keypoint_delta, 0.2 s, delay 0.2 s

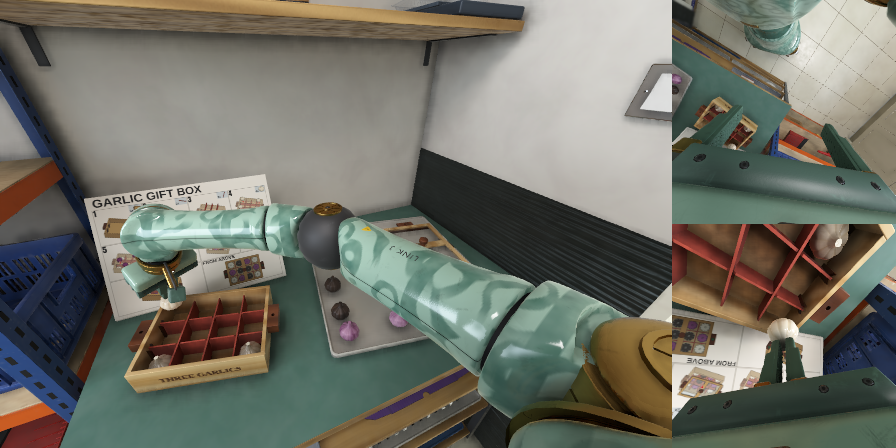R -364 417 398, -34 91 25, -58 0 -82, 7. L -260 117 -22, 0 100 0, -76 0 -65, 110. Base. Head -40 32. Camera 534, 0 53 85, 100 0 0

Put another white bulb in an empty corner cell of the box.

R501507500496500495504500505 L500500500 B500500500
